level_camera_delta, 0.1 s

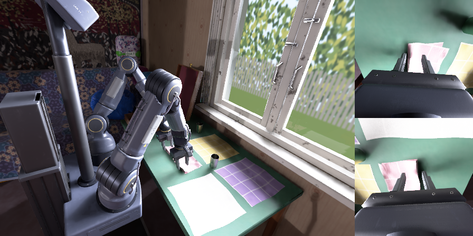R 67 637 727, 13 99 8, -85 15 -50, 44. L -18 637 882, 13 99 8, 85 -16 50, 41. Base. Camera 669, 3 45 89, 100 -6 0

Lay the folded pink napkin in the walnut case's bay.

R503507501499500501497 L500507500499500501500 B500500500
